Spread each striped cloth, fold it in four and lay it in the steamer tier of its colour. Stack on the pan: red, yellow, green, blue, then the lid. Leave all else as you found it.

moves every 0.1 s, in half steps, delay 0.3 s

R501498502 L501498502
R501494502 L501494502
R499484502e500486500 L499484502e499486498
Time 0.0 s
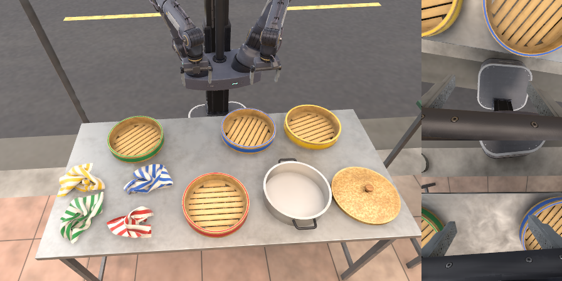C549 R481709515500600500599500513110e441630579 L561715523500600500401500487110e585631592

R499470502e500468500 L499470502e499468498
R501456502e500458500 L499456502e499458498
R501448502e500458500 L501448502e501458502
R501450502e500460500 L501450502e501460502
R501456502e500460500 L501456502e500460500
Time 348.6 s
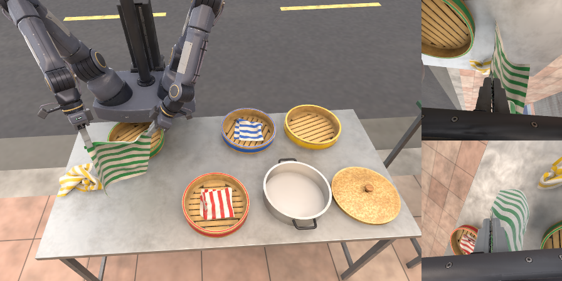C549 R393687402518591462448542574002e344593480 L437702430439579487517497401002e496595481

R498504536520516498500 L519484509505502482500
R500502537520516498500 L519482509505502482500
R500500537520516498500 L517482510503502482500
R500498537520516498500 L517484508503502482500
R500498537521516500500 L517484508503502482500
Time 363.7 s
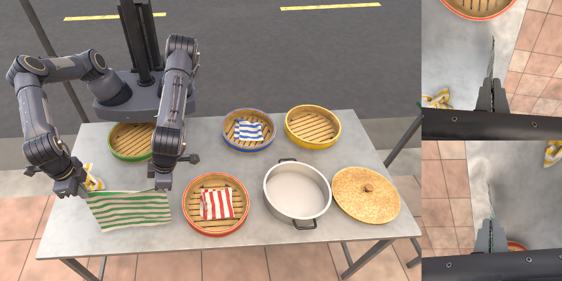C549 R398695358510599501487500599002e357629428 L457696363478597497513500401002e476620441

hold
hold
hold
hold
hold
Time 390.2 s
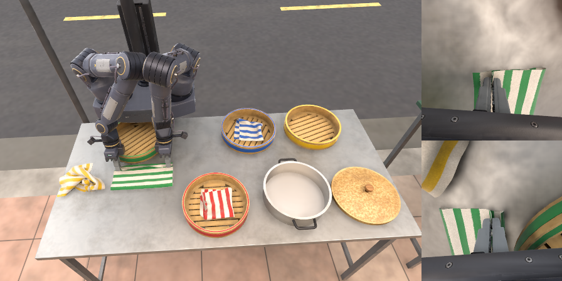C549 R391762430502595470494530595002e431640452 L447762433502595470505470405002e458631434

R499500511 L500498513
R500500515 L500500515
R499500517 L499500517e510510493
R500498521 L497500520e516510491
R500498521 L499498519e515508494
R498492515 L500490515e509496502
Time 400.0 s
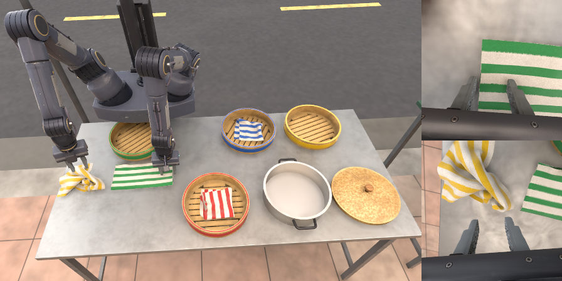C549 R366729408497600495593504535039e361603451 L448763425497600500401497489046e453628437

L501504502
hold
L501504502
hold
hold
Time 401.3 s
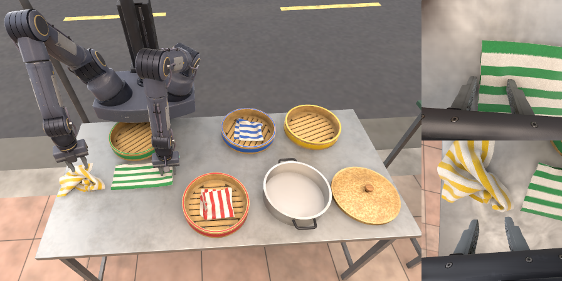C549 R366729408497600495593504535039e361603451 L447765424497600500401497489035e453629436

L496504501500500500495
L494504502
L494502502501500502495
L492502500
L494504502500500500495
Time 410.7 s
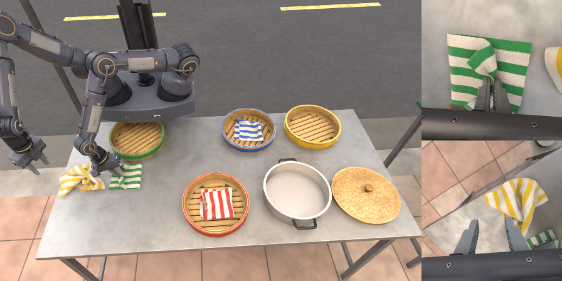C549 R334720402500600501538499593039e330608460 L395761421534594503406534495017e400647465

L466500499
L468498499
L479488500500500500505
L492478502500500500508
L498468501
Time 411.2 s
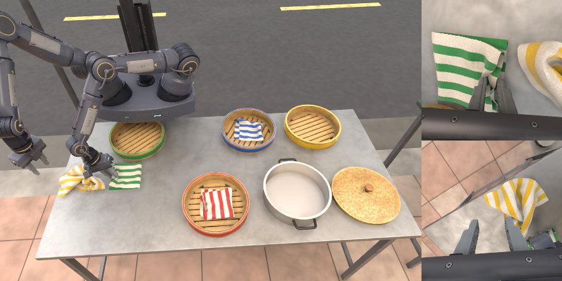C549 R334720402500600501538499593039e330608460 L386762420534594503406534495015e399652465

L501466502501500502513
L502466501500500506500
L506470500499500511504
L511472501498500513500
L517472501498500513504
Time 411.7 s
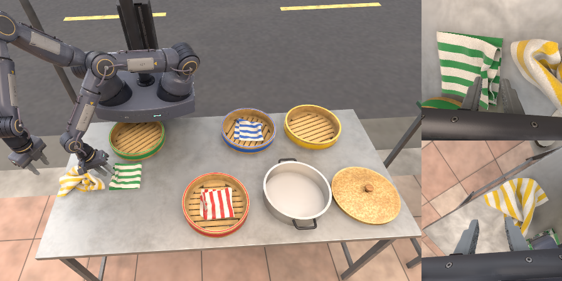C549 R334720402500600501538499593039e330608460 L385754420532595503405532495028e400646466

L525472499498500513500
L530474497500500515504
L535474498500500515500
L541474498500500513504e536456494
L544476500500500513500e538458493
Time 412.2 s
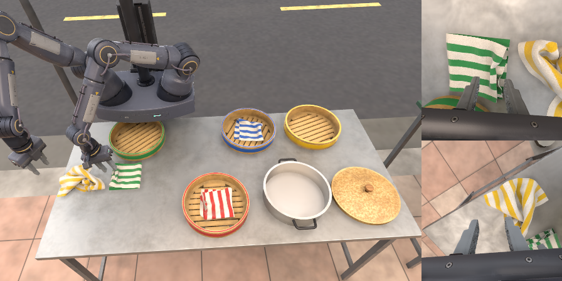C549 R334720402500600501538499593039e330608460 L390747420520598502402520495040e407633465

L543478498500498513500
L529486500
L513494500499500502500
R501498502 L502498501
hold
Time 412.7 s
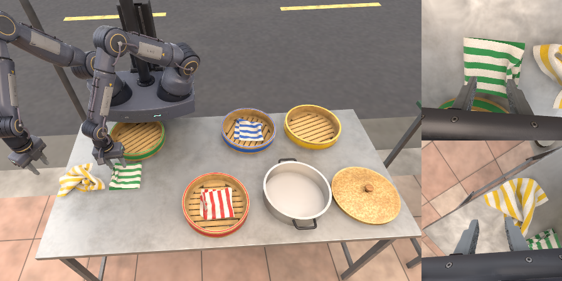C549 R334720402500600501538499593039e330608460 L400741419509600501401509494044e417622463

L503502503
L519514507501500504500
L533528513500500506500
L537534514498498509500
L535532513498498509500
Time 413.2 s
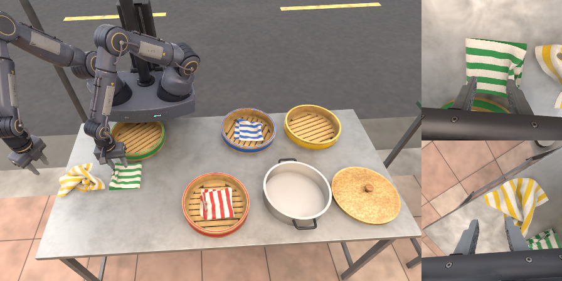C549 R334720402500600501538499593039e330608460 L401743419507600501400508494044e418622462

L531532512500500508500
L526532511500500508500
L519530507498500509500
L514530506498500509500
L512528505
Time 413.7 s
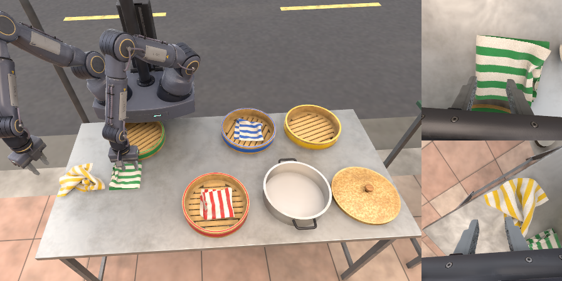C549 R334720402500600501538499593039e330608460 L410752422500600501400500494044e425623454

L509528502
L504526501
L505524503
L503514503501500502500
L502504501
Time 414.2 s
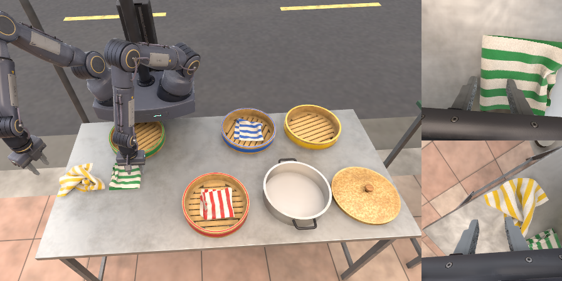C549 R334720402500600501538499593039e330608460 L412760423496600500400496494044e427628448

hold
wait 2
L501500502
L501504502
L501504502
L502504501
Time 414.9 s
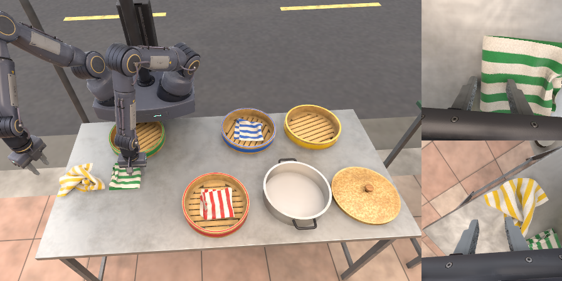C549 R334720402500600501538499593039e330608460 L413763423495600500400495494044e428630446

L502504501
L501504502
L501504502
hold
hold
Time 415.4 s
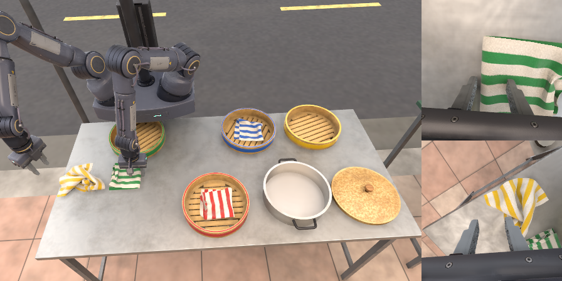C549 R334720402500600501538499593039e330608460 L413764423495600500400495494044e427631446

L501502502
hold
L501502502498500501496
L499502502499500502500
L496502501501500502491
L496502501
L496502501500500500495
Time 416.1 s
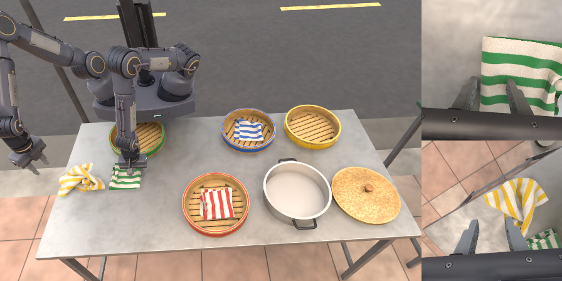C549 R334720402500600501538499593039e330608460 L412764423494600500400494494040e428632445

L496502501
L496502501501498502495
L494504502
L496502501499500502495
L494502502
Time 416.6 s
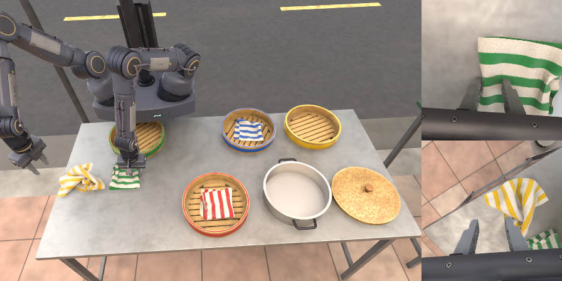C549 R334720402500600501538499593039e330608460 L411764423493600500400493493026e428632445

L496502501500500500494
L494502502
L494504502501500502495
L494502502
L497502503500500500495
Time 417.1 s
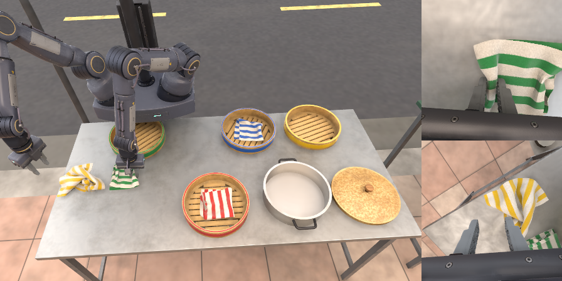C549 R334720402500600501538499593039e330608460 L409764423492600500401492493015e428632445

L496502501
L496502501500500500494
L499504502500500500495
hold
L501502502
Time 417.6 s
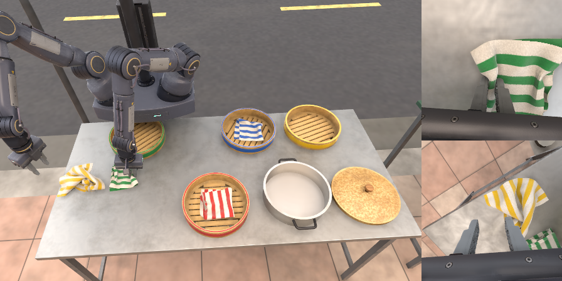C549 R334720402500600501538499593039e330608460 L408764422491600500401491493006e427632445

hold
hold
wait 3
L498484501
L494470502499500496500
L492462502
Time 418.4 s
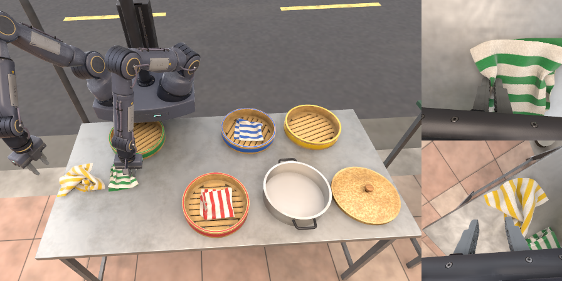C549 R334720402500600501538499593039e330608460 L407764423492600500401492493007e427632446

L490460503499500496500
L489458499501500496500
L485456500501500496500
L484456501499500496500
L482458503499500496500
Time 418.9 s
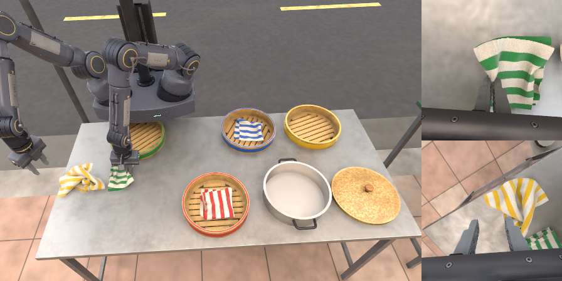C549 R334720402500600501538499593039e330608460 L405756422495600499400494494004e424625453

L480456504
L480456504501500498500
L485456504501500496500
L487456504
L487456506
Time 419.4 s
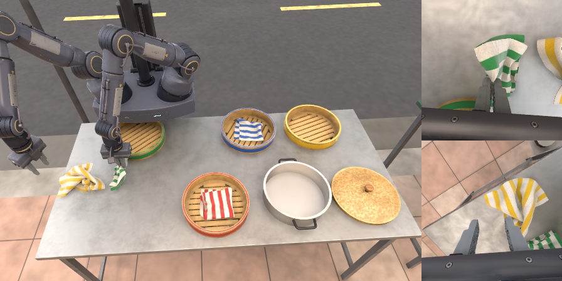C549 R334720402500600501538499593039e330608460 L400744423498600499400498493004e422619461

L492456507
L492454509
L493454510
L493456510
L493454512
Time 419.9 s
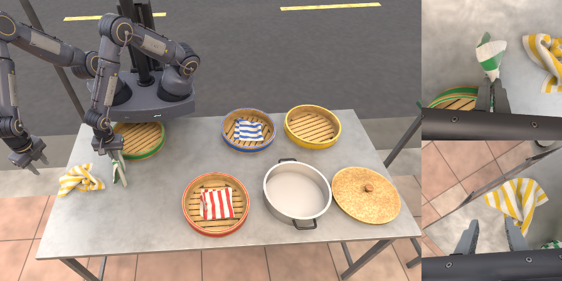C549 R334720402500600501538499593039e330608460 L396732423499600500400499493004e423612468

L493454512
L498458513
L501474510
L501490504
hold
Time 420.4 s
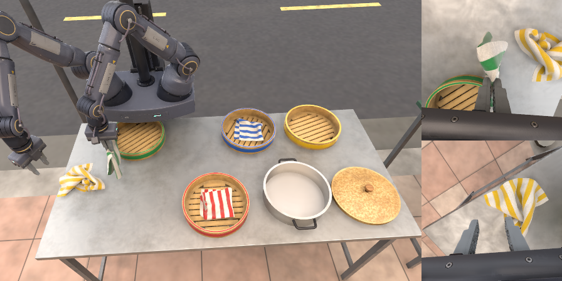C549 R334720402500600501538499593039e330608460 L394719426499600500400499493004e426606475

hold
hold
hold
hold
hold
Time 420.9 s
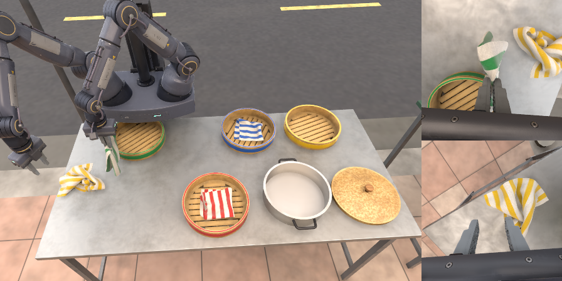C549 R334720402500600501538499593039e330608460 L394717427499600500400499493004e427606475

hold
hold
B496500500
B486500500
L502498506 B471500500
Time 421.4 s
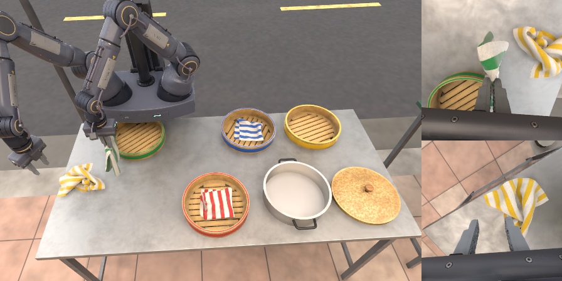C549 R334720402500600501538499593039e330608460 L394717427499600500400499493004e427606475

B457500500
B449500501
B444500501
B444500500
B450500500
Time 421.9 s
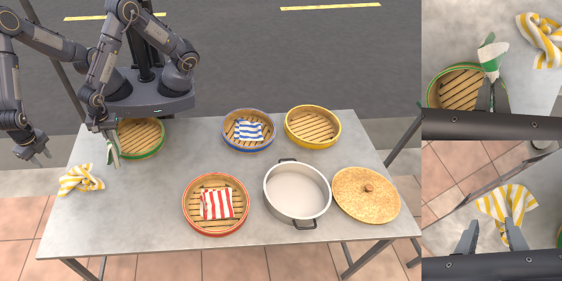C549 R333720417500600501538499593039e329608478 L393717442499600500400499493004e426605493

B459500500
B471500500
B485500500
hold
R501500498500500500500
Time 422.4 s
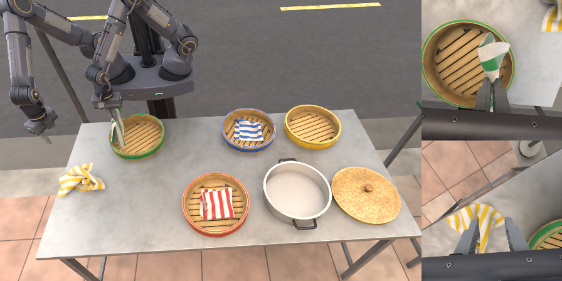C549 R331720444500600500538500593039e327608502 L391717469499600499400499493004e424606517

hold
hold
hold
R502498501
hold
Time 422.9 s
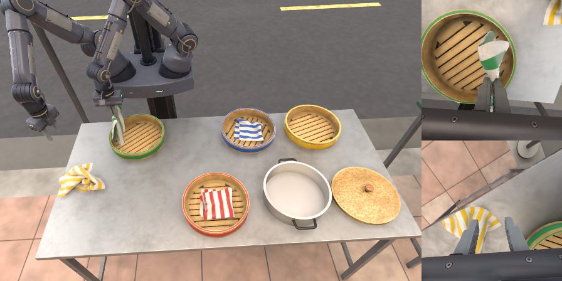C549 R331720445500600501538500593039e327608503 L391718470499600500400499493004e424606518

hold
hold
L512502511
L520506519
L520508519
